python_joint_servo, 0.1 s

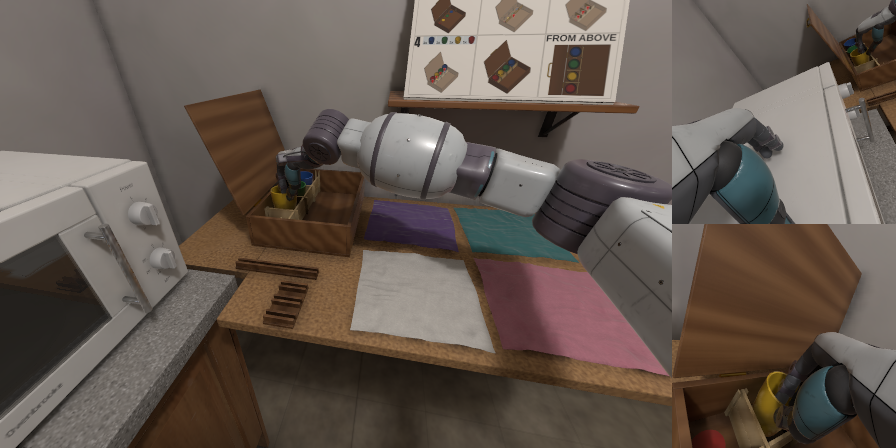R joints 121 34 -83 88 57 -53 43, 941 -27 1011, 23 13 -97, 91 33 26, 1, tips 22 51 152, 30 70 154, 6 75 153. L joints 42 89 35 128 94 -96 38, 495 428 1213, 0 0 -100, -100 0 0, 119, tips 21 14 152, 30 -130 154, 6 -130 154. Torso joints 356. Base. Head -12 31. Camera 247 -18 1328, 84 -17 -52, -20 -98 0
right.servo_j([2.105, 0.586, -1.444, 1.528, 1.003, -0.922, 0.756])
right.gripper.move(0.001)
right.move_thumb(0.022, 0.051, 0.152)
right.move_index(0.030, 0.070, 0.154)
right.move_middle(0.006, 0.075, 0.153)
left.servo_j([0.730, 1.553, 0.602, 2.238, 1.633, -1.674, 0.661])
left.gripper.move(0.119)
left.move_thumb(0.021, 0.014, 0.152)
left.move_index(0.030, -0.130, 0.154)
left.move_middle(0.006, -0.130, 0.154)
torso.move(0.356)
base.move(0.000, 0.000, 0.000)
head.move(-0.202, 0.549)

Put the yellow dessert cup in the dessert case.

right.servo_j([2.097, 0.588, -1.444, 1.531, 0.993, -0.917, 0.761])
right.gripper.move(0.000)
right.move_thumb(0.024, 0.068, 0.145)
right.move_index(0.030, 0.056, 0.148)
right.move_middle(0.006, 0.069, 0.150)
head.move(-0.201, 0.550)
